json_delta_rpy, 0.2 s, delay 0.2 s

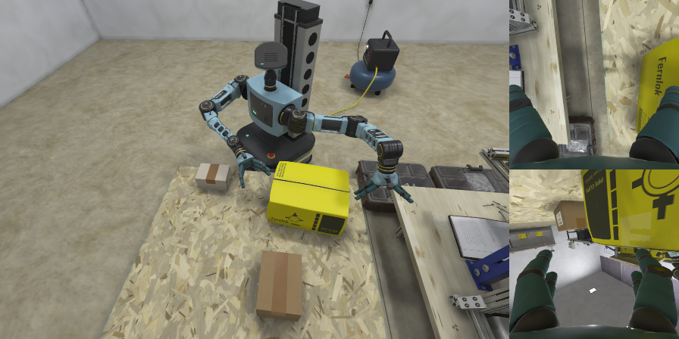R 409 324 180, 19 97 -14, -97 20 12, 112, tips 19 -66 131, 19 66 131, -19 66 131, -19 -66 131. L 88 749 191, 15 34 -93, 63 -76 -18, 112, tips 19 94 113, 19 -95 113, -19 -95 113, -19 95 113. Camera 801 873 1004, -38 -54 -75, -79 61 -3

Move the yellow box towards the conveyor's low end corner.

{"right": {"position": {"x": -1.6, "y": 3.2, "z": -17.9}}, "left": {"position": {"x": 2.3, "y": -3.0, "z": -17.1}}}
